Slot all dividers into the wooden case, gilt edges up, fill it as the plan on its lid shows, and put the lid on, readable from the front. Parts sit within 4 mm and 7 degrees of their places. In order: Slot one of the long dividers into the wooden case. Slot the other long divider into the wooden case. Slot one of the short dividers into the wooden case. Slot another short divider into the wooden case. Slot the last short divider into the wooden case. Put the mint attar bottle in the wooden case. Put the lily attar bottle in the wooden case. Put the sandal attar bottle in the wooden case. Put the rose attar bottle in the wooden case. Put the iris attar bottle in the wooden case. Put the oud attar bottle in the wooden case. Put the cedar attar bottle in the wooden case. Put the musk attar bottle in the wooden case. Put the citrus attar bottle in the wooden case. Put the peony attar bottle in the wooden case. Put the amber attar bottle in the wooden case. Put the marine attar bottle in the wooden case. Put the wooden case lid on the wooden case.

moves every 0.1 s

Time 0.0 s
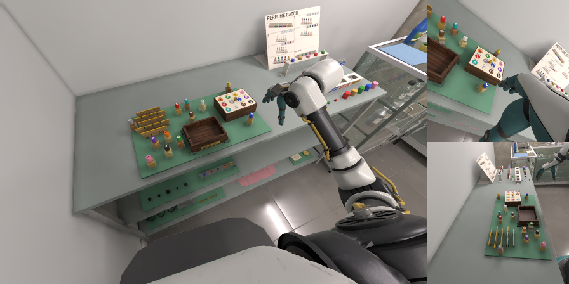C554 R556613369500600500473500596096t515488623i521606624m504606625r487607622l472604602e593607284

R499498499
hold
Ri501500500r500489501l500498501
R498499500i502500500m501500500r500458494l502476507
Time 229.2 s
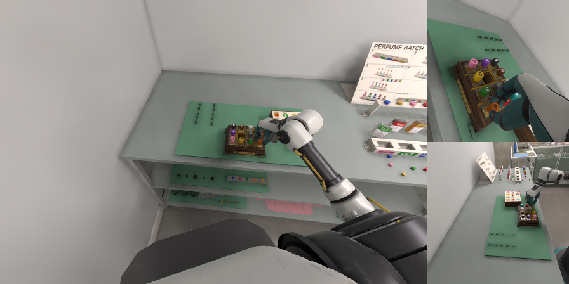C553 R551648362494600501448496585010t515534624i524560626m506559625r490543556l478542551e593615267

R499500500
hold
hold
Rt501506499i499495499m500499500
Rt499500500i500499500m500500501
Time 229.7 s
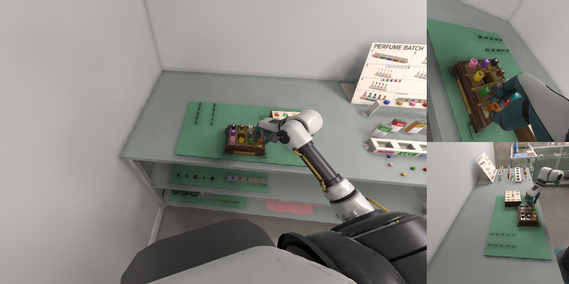C553 R551648362494600501448496585011t515534625i525560626m506559625r490543556l478542551e593615267

Rt500498500i500502500m500502500
Rt500496500i500504500m500504500
Rt500495499i500506499m500507499r500499502l500499501
Rt500496500i499505499m500507500r500497503l501497503
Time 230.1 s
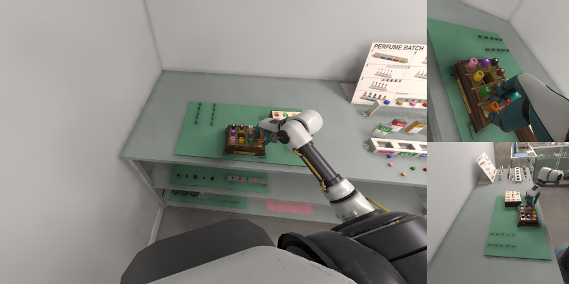C553 R551648362494600501448496585018t515530625i525564626m506562625r490543556l478542551e593615267

Rt500498500i499502500m500506501r500498506l500499504
Ri499499500r500499504l500499503
R499494500l501499505
R499486500r500500502
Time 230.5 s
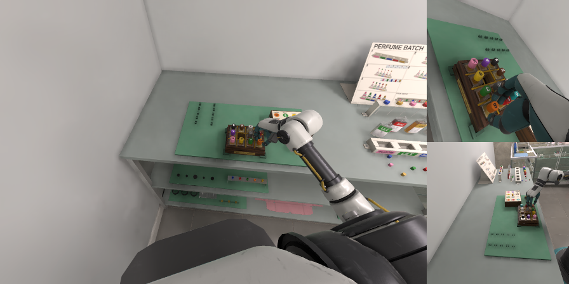C553 R551648362494600501448496585024t515528624i524566626m506568625r490540562l478539556e593615267

R501478500500496499500m500499500r500500502l501500504
R503475500501489499500m500498500r500500502l500500502
R511476500501484499500r500500502
R522478500501481499500m500498500r500500502
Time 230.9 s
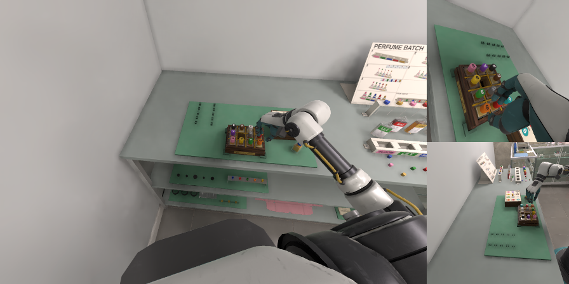C553 R554639362495600502438496578023t515528624i524565625m506566626r490540564l479539559e602605270

R533484500500480499500
R540491500500480499500r500500501
R544497500500481499500
R546503500500481498500
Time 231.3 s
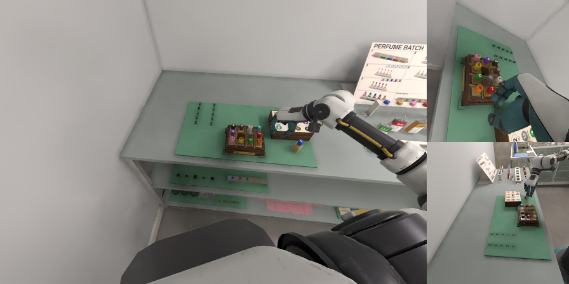C553 R566636361497600501421497561022t515528624i524565625m506565625r490540566l479539560e616580273

R545507500500480498500
R543510500500480499500
R538512499500480499500
R533513499500479499500
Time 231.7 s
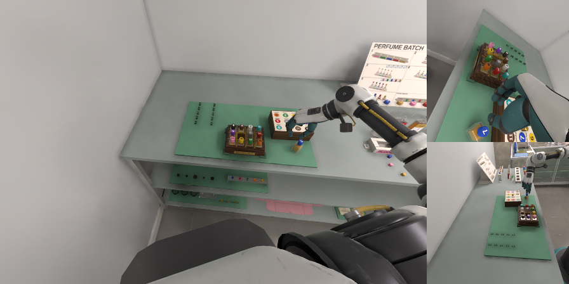C553 R586640362498600501407498536022t515528625i524565625m506565625r490540566l479539560e614581277

R524512499499481498500
R515510499499483498500
R507507499500488498500
R502502499500493499500
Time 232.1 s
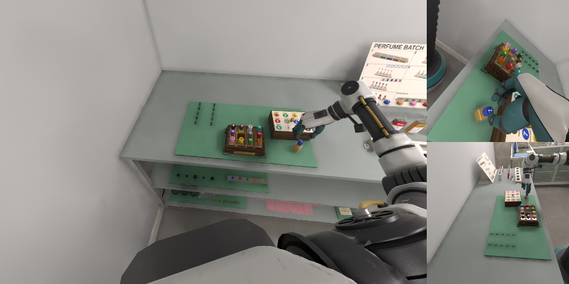C553 R594644361500600500401500513022t515528624i524565625m506565625r490540566l479539560e607590283

hold
hold
hold
R500505499500502500500t500498500i500503500m500503500
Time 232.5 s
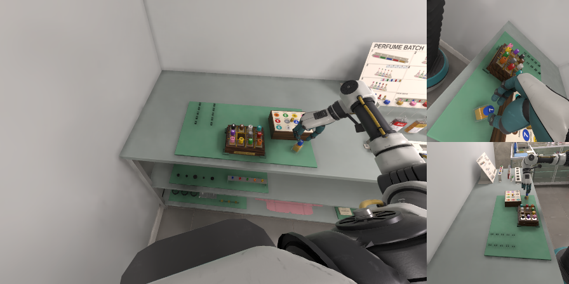C553 R594644362500600500401500511022t515528625i524565625m506565625r490540566l479539560e606591284

R500511499500503500500
R500516499i500502500
R499514499
R499509499
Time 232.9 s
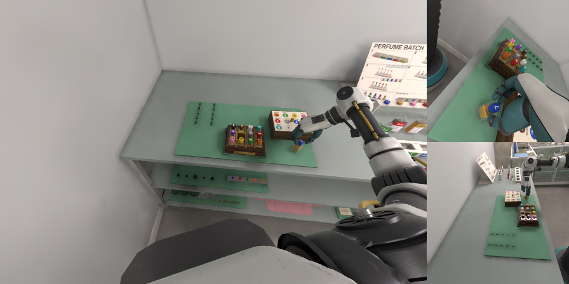C553 R594651361500600500401500514027t515526625i524568625m506568626r490540566l479539560e604593284

hold
hold
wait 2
Rt500506500i500495500m500494500
hold
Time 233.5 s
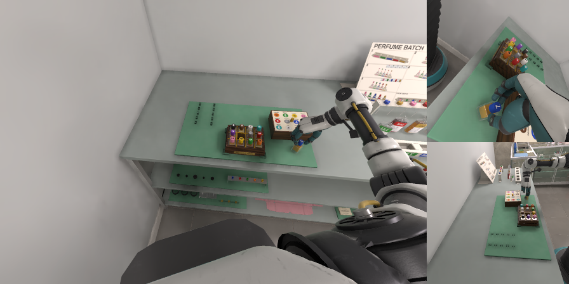C553 R594651361500600500401500514021t515529625i524565626m506565626r490540566l479539560e604594284

Rt500506500i500495500m500494500
Rt500505500i500494500m500494500
Rt500505500i500495500m500494500
Rt500500499i500494500m500499500
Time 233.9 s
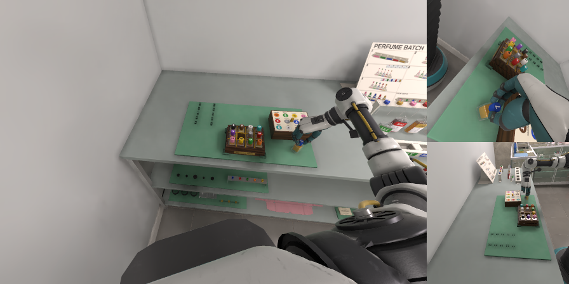C553 R594651361500600500401500514013t515532625i524560626m507560627r490540566l479539560e604594284

Rt500504498i500498499m500497498
Rt501510497i499497498m500495497r500500498l500501499
Rt501513496i499497498m499494497r500500497l501500497
Rt501510497i499497499m499496498r500500497l501501497
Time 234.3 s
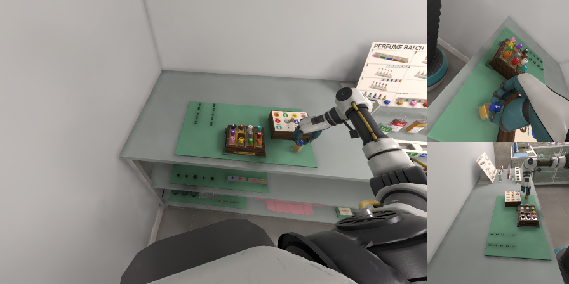C553 R594651361500600500401500514012t515533624i524559625m507559625r490540564l479539558e604594284

Rt501509498r500500497
Rr500500497l501500498
R499496499i499496499r500500497l500500498
R499489499
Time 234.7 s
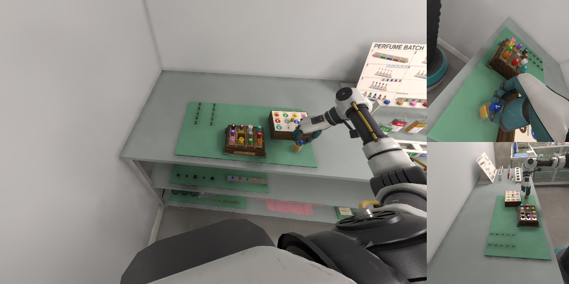C553 R594651361500600500401500514012t515533624i524560626m506560625r490540560l479540555e604594284

R499480499500501499500t500508498r500501497l500500498
R495473500500506499500
R488469501500511500500t500509497i499495498m500495498l500501498
R474468503501514501500t500510497r500501498
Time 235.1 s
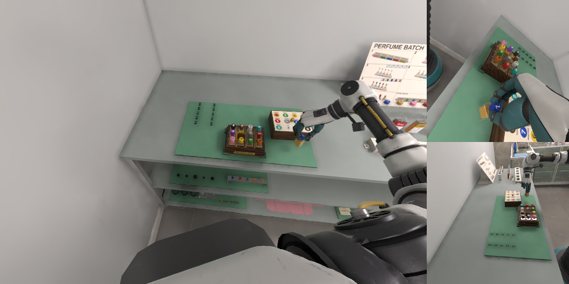C553 R592641362501600500403501523011t515533624i523559625m506560625r490541558l479540553e609588281

R462468505501515501500t500512496i499495498m500494498l500501499
R452473506501516501500r499501499l500501499
R447478508501516500500r499501499l500501499
R445484509500516500500i499494498m500493497
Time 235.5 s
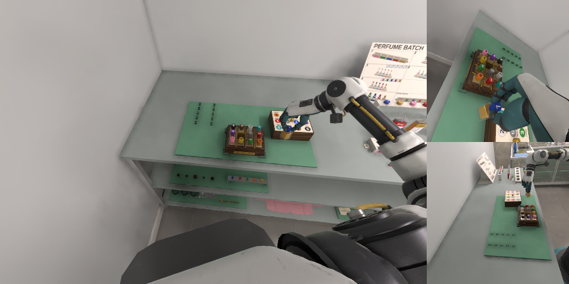C553 R573631365501600501410500543011t515534624i523560625m506560626r490542556l478542551e612584279

R444487509500516501500t501511497r500501499
R445490509501516501500
R444492509501516501500
R444495509501516500500
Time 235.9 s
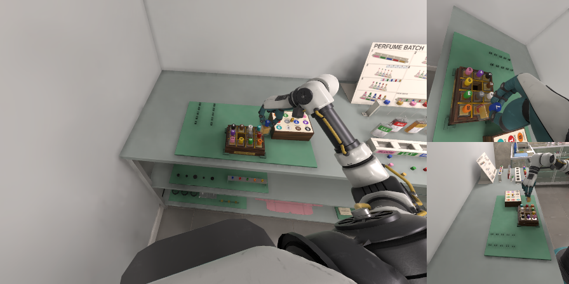C553 R552628369499600501421499561011t515533624i523559625m506560626r490543556l478542551e598603283

R445498509501517500500
R451502508501517500500
R460505506500516500500
R474510503500513500500
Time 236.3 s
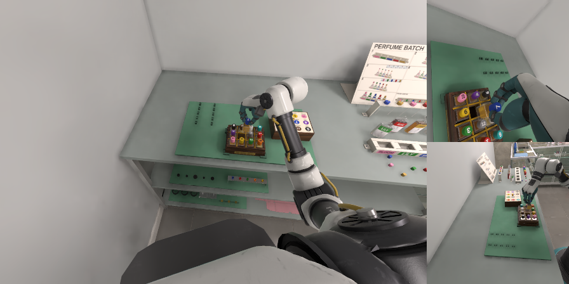C553 R535630372499600502437498577011t515533624i523559625m506560626r490543556l478542551e569620287

R486513501501509500500
R496518499501505500500
R500519498
R500513498
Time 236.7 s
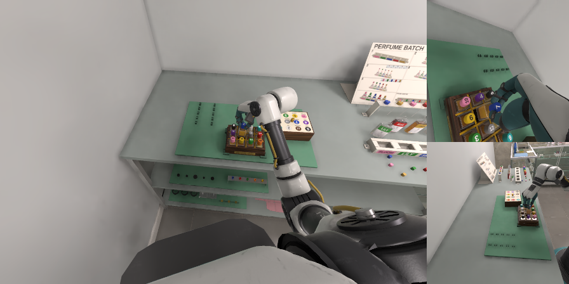C553 R533637373499600502442498581011t515533624i523559625m506560626r490543556l478542551e561624284

R499504499
hold
hold
hold
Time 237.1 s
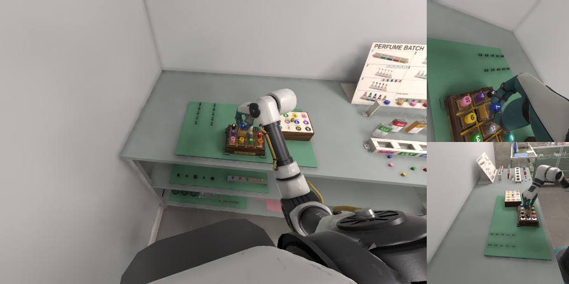C553 R533638373499600502442498581011t515533624i523559625m506560626r490543556l478542551e561625283

R499500500500496498500
R499502500501493497500
R499505500
R500510499
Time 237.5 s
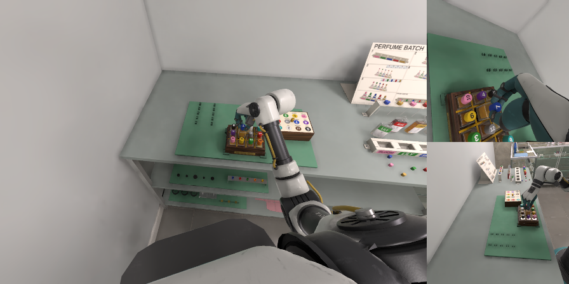C553 R533639373502600503437499577011t515533624i523559625m506560626r490543556l478542551e561625283

R499516499
R499520499
R499519499
R500516499
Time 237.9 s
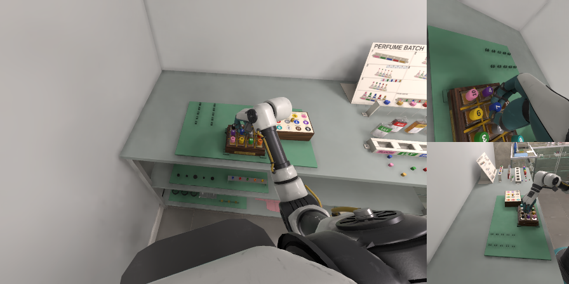C553 R533647373501600503437499577011t515533624i523559625m506560626r490543556l478542551e560626281

R499509499
hold
hold
hold
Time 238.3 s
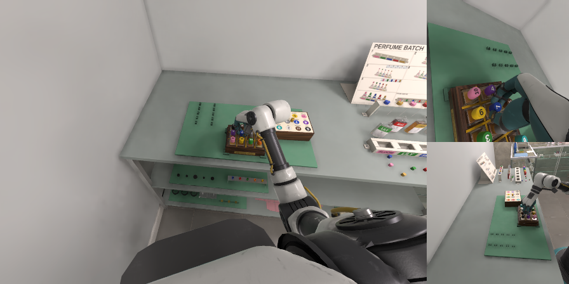C553 R533649373501600503437499577011t515533624i523559625m506560626r490543556l478542551e559627280

Rt500506499i500497500m500497499
Rt499500500i500499500m500499500
Rt500498500i500502500m500502500
Rt500496500i500505500m500504500
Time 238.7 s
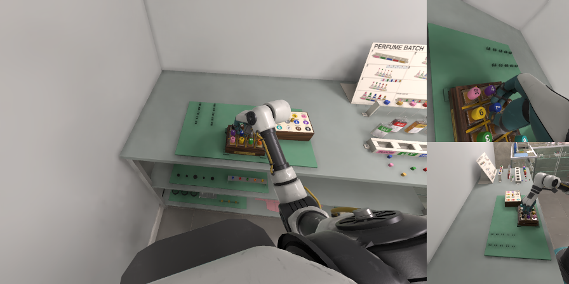C553 R533649373501600503437499577015t514531625i524561625m506561626r490543556l478542551e559627280

Ri500505500m500504500
Rm500503500
hold
hold
R499494499
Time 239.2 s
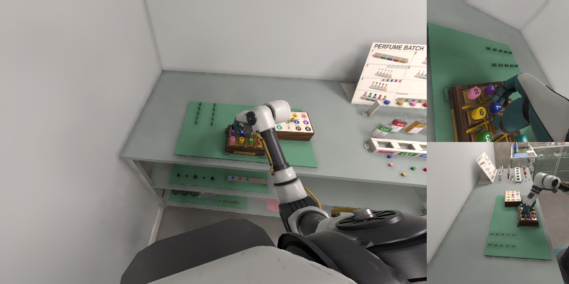C553 R533649373501600503437499577021t514529625i524565625m506565626r490543556l478542551e559627280

R499486499500501500500
R500480500500505500500
R501481500500512500500m500501500r500499502l500500502
R503483500500517501500t501500500r500498506l500499503
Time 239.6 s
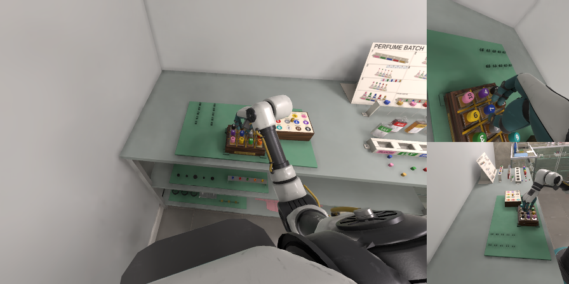C553 R533643373501600503445498584021t514529625i524565625m506565626r490542557l478542552e559626281

R507484501500520501500r500499504l500499503
R512485503500520500500r500499507l501498505
R515487505500521500500
R518488506500521500500r500499504l500500503
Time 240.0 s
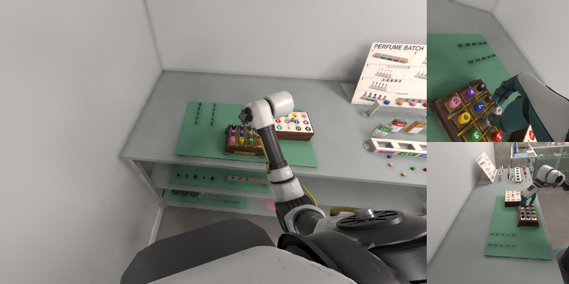C553 R539638375501600502470498595022t515529625i524565625m506566626r490540565l478539558e557627281

R521490507500521500500r500500502l500500502
R522492507500520500500
R523494507500520500500
R523495507500520500500
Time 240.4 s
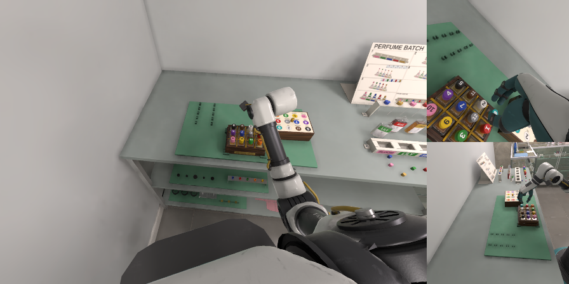C553 R548635378501600502498498600022t515529625i524565625m506566626r490540566l478539559e559625283

R524496508500520500500
R523497508500520500500
R524498508500520500500
R523498507500520500500
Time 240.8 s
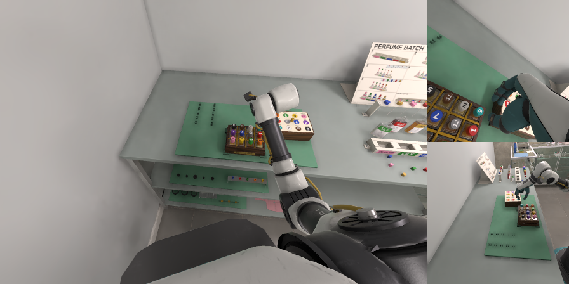C553 R557635381501600501525499597022t515529625i524565625m506566626r490540566l478539559e560624286

R524499507500521500500
R523499507501521500500
R523500507501520500500
R523501507500520500500
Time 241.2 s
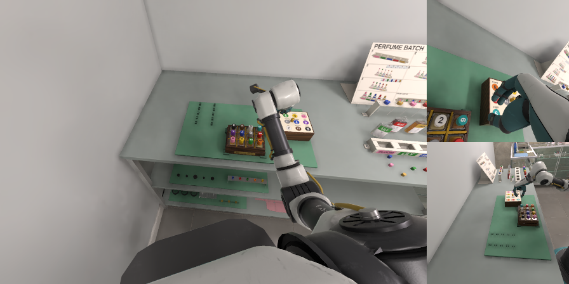C553 R567636384500600501551499586022t515529625i524565625m506566626r490540566l478539559e561622289

R524501508500520500500
R524501508500521500500
R523502507500521500500
R522503507500520500500
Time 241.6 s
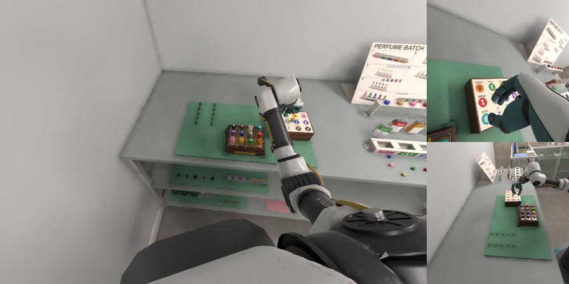C553 R576637387500600501573499568022t515529625i524565625m506566626r490540566l478539559e561618294

R523503507500520499500
R522503506500520499500
R521502506500520500500
R519502506500520500500
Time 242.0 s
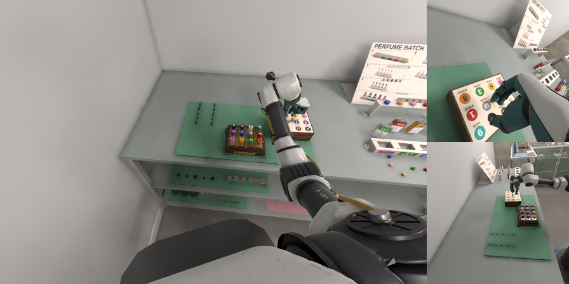C553 R585639390500600501589500546022t515529625i524565625m506566626r490540566l478539559e560614300

R517503505500521500500
R513503503500520500500
R511503502500520500500
R509502502500519500500
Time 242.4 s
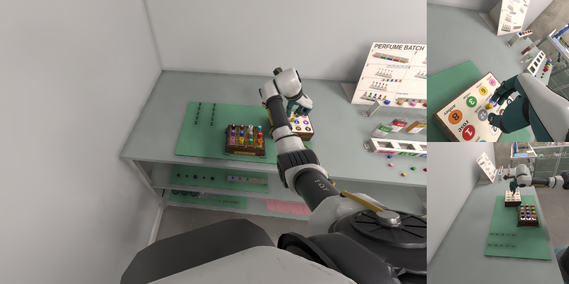C553 R591641392500600500597500523022t515529625i524565625m506566626r490540566l478539559e558608307

R506503501500517499500
R503501500500512499500
R500500499500506500500
hold
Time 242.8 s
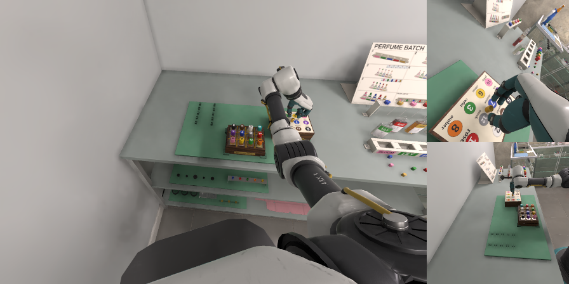C553 R592642393500600500600500505022t515529625i524565625m506566626r490540566l478539559e556604311

hold
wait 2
R501504499t500498500i500502500m500501500
R502510498
R502514498
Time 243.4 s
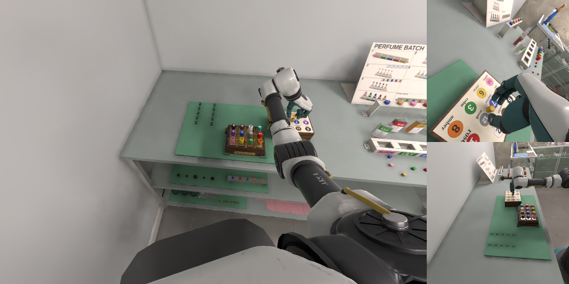C553 R593644393500600500600500505024t515527625i524566625m506567626r490540566l478539559e556604311

R500513498
R499508498
hold
hold
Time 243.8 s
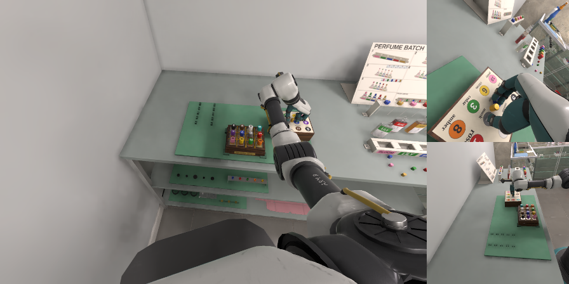C553 R593648393500600500600500505025t515527625i524567625m506567626r490540566l478539559e555605311

hold
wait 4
Rt500507500i500495500m500494500
hold
Rt500506500i500495500m500494500
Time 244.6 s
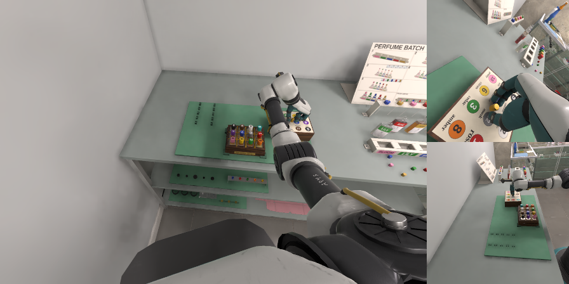C553 R593648393500600500600500505014t515532625i524562625m506562626r490540566l478539559e555605311

Rt500506500i500495500m500494500
Rt500505500i500495500m500494500
Rt500506500i500494500m500493500
Rt500502499i500498500m500497499
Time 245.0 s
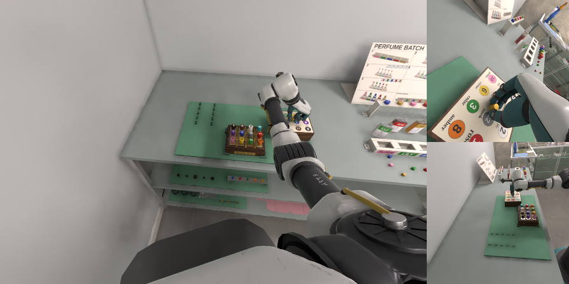C553 R593648393500600500600500505007t515535626i524558626m507556627r490540566l478539559e555605311

Rt500507497i499497498m500496497r500500499
Rt501513495i499496497m499495496r500500497l501500498
Rt501516495i499494498m499494497
Rr500500497l501501497
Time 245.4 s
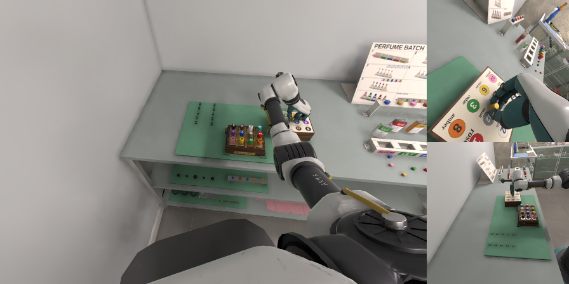C553 R593648392500600500600500505005t515537624i524558625m506556625r490540563l479540557e555605311

R500496498t501511496m500495498r500500497
R500492498t500509497i498494498m500496498l500500498
R500486499r500500497l500500498
R499479499l500500498
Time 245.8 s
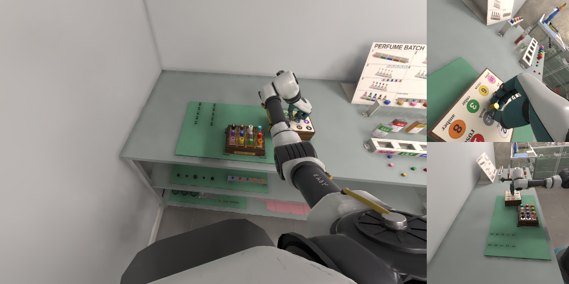C553 R593646392500600500600500505005t515537624i524558626m506556625r490540560l479540554e556605311

R499472499r500501497l500501498
R499470498500498500500t501511497l500501498
R499473498500494500500t501512496i499493497m500495498r500501498l500501498
R498479498500488500500t501513495i499492497r500501498l500501498
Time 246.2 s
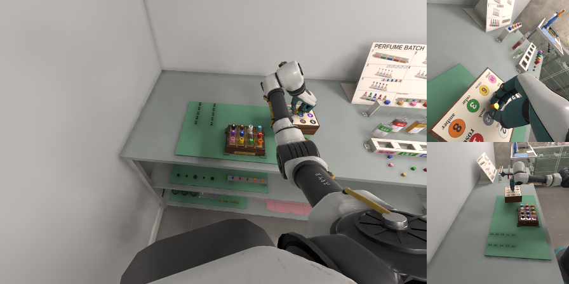C553 R593636392500600500599500510005t515537624i524558625m506556625r490541557l478541552e557604311

R497483498500483500500
R496485497500481500500r499501499
R494486497500479500500m500494497r499501499
R493486496500479500500
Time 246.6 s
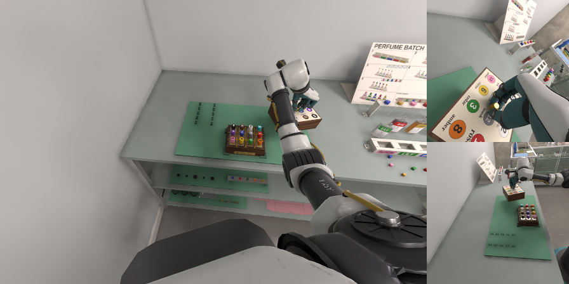C553 R591631392500600500593500536004t515537624i524558625m506556625r490542556l478542551e561608307

R491486496500479500500
R489486495500479500500
R487486494500479500500
R487486494501480500500
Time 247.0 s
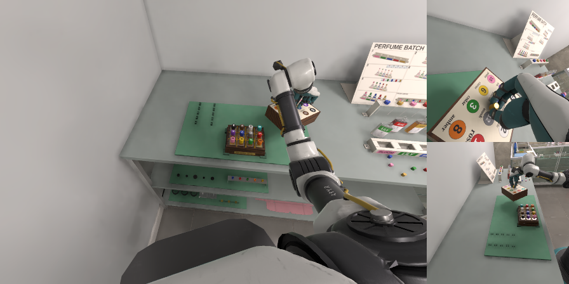C553 R588627391500600500581500558004t515537624i524558625m507556625r490542556l478542551e566610302

R486487493501480500500
R485488493500479500500
R484488493500479500500
R483489493500479500500
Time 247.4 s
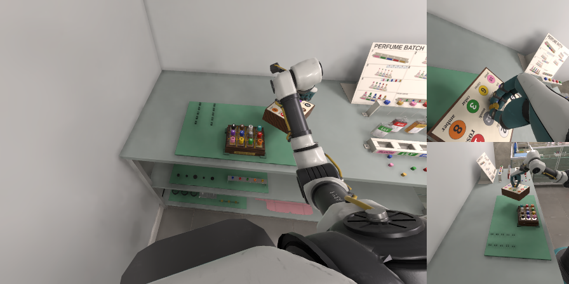C553 R582623389500600500562500579004t515537624i524558625m507556625r490542556l478542551e571612297

R483490493500479500500
R483491493500479500500
R483491493500479501500
R483492492500479501500
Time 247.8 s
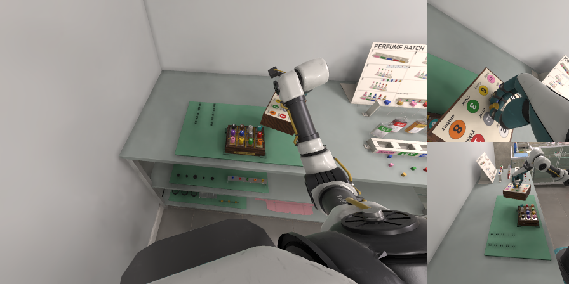C553 R575620386500600500534500594004t515537624i524558625m507556625r490542556l478542551e576612294

R483492492500479500500
R483493492500480500500
R482493493500480500500
R482494493500479500500
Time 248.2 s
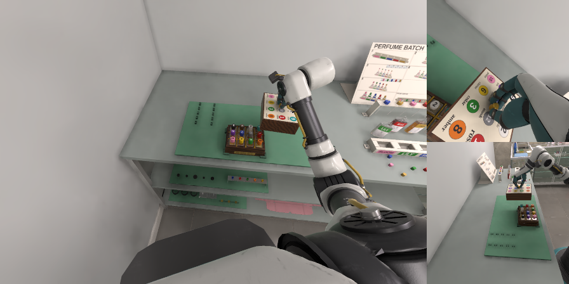C553 R569618384501600500506500600004t515537624i524558625m507556625r490542556l478542551e580611292

R482495493500479500500
R482495492500479501500
R482495493500480501500
R482495493500479500500
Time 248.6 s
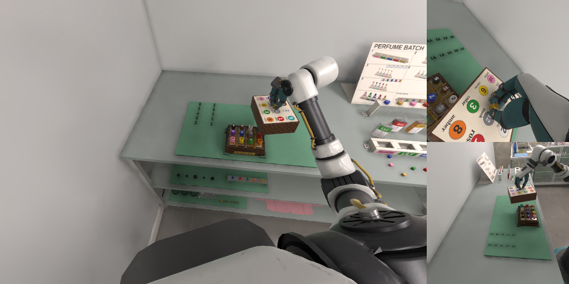C553 R562617381500600500478500598004t515537624i524558625m507556625r490542556l478542551e584609290

R482496493500479500500
R482497492500479500500t501512496i498491497m499495498r500501500
R482497492500480500500
R482497493500480500500
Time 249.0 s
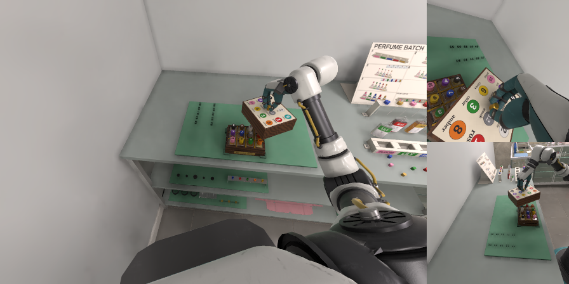C553 R555617378501600500451500587004t515537624i524558625m506555625r490543556l478542551e586608291

R481498493500479500500
R482500493500479501500
R482501492500479501500
R483501492500480500500
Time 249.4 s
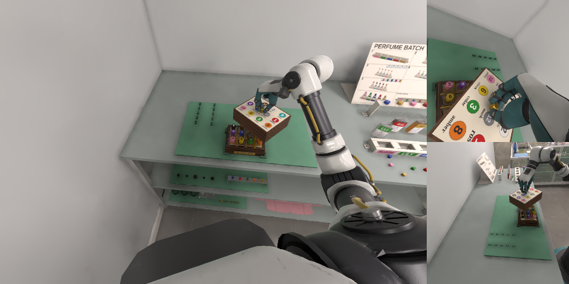C553 R548618376500600501429500570004t515537624i525558625m506555625r490543556l478542551e584608293

R482502493500480500500
R482504493500479500500
R483506493500479500500
R485507493500479500500
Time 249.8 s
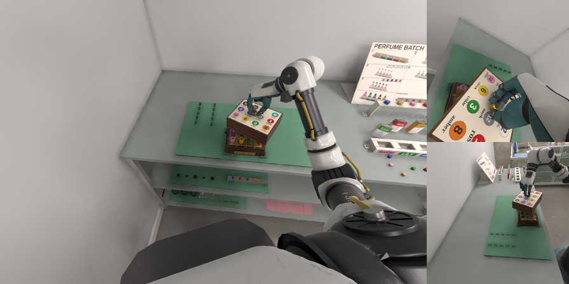C553 R542620374500600501412500547004t515537624i525558625m506555625r490543556l478542551e579609295

R487508494499479500500
R490508495500479500500
R492509496500479500500
R495508497500481500500
